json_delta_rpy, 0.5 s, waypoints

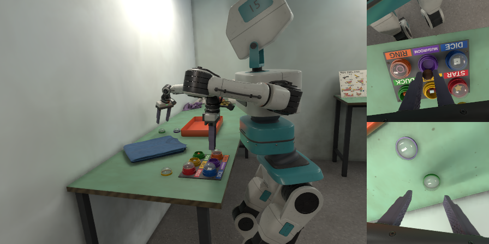R 577 -680 92, 25 -32 -91, 78 62 0, 73. L 283 -7 103, 7 -2 -100, 32 95 0, 25. Base. Camera 387 1036 485, 2 -97 -24, -100 0 -9

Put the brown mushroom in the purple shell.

{"right": {"position": {"x": -1.4, "y": -1.6, "z": -0.2}, "rotation": {"roll": 0.0, "pitch": 0.0, "yaw": -0.5}}, "left": {"position": {"x": 0.5, "y": -1.0, "z": -0.1}, "rotation": {"roll": 0.1, "pitch": 0.0, "yaw": 0.0}, "grip": 0.15}, "base": {"forward": 1.0, "left": 0.0, "turn_left": 1.7}}
